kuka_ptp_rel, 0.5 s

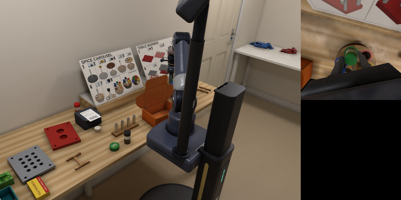R joints 46 57 57 -1 67 106, 466 -420 119, -1 0 -100, 47 -88 0, 44. Torso joints 583. Base. Camera -522 916 902, 57 -65 -50, -73 -68 5

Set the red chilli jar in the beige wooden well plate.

PTP_REL {A1 -2.31, A2 -5.76, A3 1.96, A4 0.14, A5 3.74, A6 -0.68}
